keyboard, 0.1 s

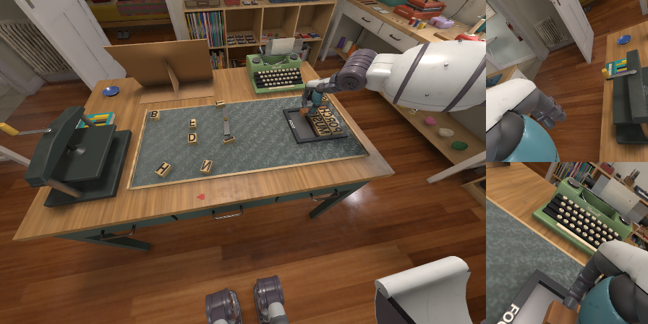R 287 476 589, -1 100 -1, -21 1 98, 13, tips 21 36 153, 23 83 155, 9 56 78. L -598 165 14, -1 100 0, 67 0 -75, 119, tips 22 14 152, 30 -130 154, 6 -130 154. Base. Camera 560, 0 84 54, 100 0 0

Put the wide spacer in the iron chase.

R> a9 f5 w7 e1 x13
